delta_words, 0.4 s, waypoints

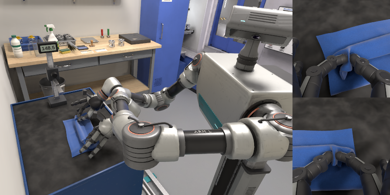R -300 630 833, -71 63 -32, -47 -8 88, 2, tips 0 -23 144, 23 88 141, 0 -3 144, -23 78 145. L -209 631 658, -74 65 -17, -15 8 99, 1, tips 0 22 145, 23 -77 145, 0 3 143, -23 -78 145. Base. Camera 1624, 4 51 86, 100 -7 0

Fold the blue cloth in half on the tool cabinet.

R up 1 away 3 cw 1 close 2t500516494i500503498m500487490r500506497 L right 1 near 2 close 1t500484494i500493497m500512491r500494497 B500500500
